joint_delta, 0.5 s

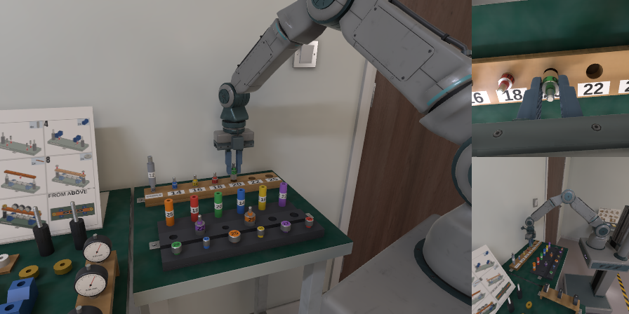R joints 6 49 10 84 -10 49 26, 652 11 56, -1 0 -100, -30 -95 0, 19. Torso joints 518. Base. Camera 12 471 392, 76 -55 -35, -59 -81 1

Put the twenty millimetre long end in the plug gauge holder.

R500500499503499495500482 B500500500
